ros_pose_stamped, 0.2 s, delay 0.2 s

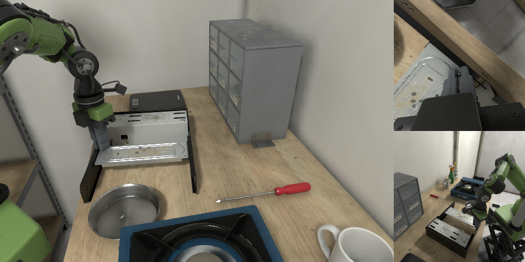R 20 412 934, 0 -1 -100, -100 -6 0, 8. Camera 563 84 1335, -48 69 -54, 83 56 -2
pose: {position: {x: 0.0196, y: 0.4122, z: 0.9341}, orientation: {x: 0.727, y: -0.687, z: 0.003, w: 0.003}}
gripper: {position: 0.0078}

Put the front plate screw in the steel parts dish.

pose: {position: {x: 0.0204, y: 0.4123, z: 0.9340}, orientation: {x: 0.945, y: -0.328, z: 0.002, w: 0.002}}
gripper: {position: 0.0000}
